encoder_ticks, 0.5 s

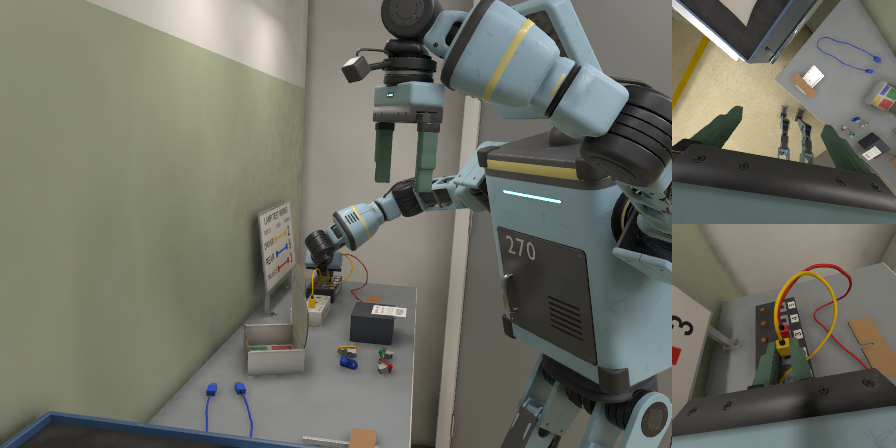R joints 54 80 -67 77 -139 89 127, 276 -776 87, -38 -71 -59, -88 47 0, 17. L joints 131 29 -83 65 -77 116 -140, 538 234 486, 0 0 -100, 0 -100 0, 110. Torso joints 481. Base. Camera 876 907 542, -34 -93 -16, -94 34 5
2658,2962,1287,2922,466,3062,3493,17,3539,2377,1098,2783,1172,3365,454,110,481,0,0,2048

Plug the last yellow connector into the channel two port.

2648,2943,1283,2897,460,3046,3501,0,3539,2375,1098,2781,1172,3365,455,110,481,0,0,2048
